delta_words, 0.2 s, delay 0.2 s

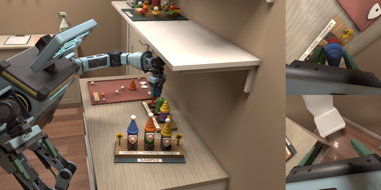R -312 653 689, 50 82 -28, -48 0 -88, 110. L 123 802 1516, 1 100 0, 69 0 72, 66. Base. Camera 920, 2 48 88, 100 -5 0

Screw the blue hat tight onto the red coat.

R right 0 L right 0 cw 6 close 11 B500500500
